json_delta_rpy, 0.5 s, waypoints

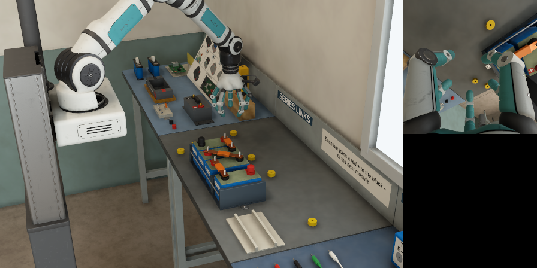R 616 241 1019, 0 0 -100, -100 1 0, 89, tips 0 -58 146, 46 -15 147, 29 41 147, -29 40 147, -47 -15 147. Base. Camera -42 -1555 1858, 26 86 -44, 95 -30 -3

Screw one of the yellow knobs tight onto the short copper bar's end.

{"arm": {"position": {"x": 28.7, "y": 62.9, "z": -19.5}, "rotation": {"roll": -0.1, "pitch": -0.4, "yaw": -0.5}, "grip": 0.31, "thumb": {"thumb_x": 0.0, "thumb_y": 19.6, "thumb_z": 0.0}, "index": {"index_x": -18.2, "index_y": 6.2, "index_z": 0.0}, "middle": {"middle_x": -13.1, "middle_y": -18.1, "middle_z": 0.1}, "ring": {"ring_x": 13.0, "ring_y": -18.0, "ring_z": 0.1}, "little": {"little_x": 18.0, "little_y": 5.4, "little_z": 0.0}}}
